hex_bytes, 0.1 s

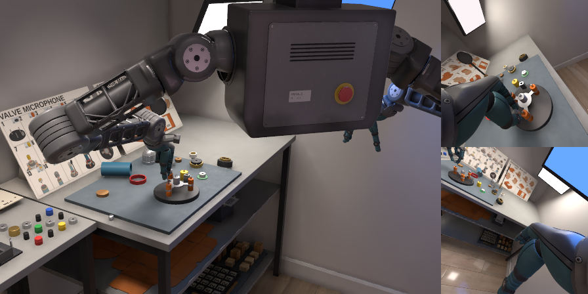R 494 569 1516, 0 100 0, -73 0 68, 96, tips 15 -12 123, 21 106 124, 4 106 125, -13 107 122. L -152 633 1373, 0 100 0, -20 0 -98, 3, tips 15 -32 125, 16 -57 126, 7 -44 67, -10 -41 59. Base. Camera 738, 1 37 93, 100 -3 0

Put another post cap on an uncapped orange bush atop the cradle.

80080080080080080000080080080080080080080080080080080080080A7F680080580981FFFF800800800800800800800800800800800800800800800
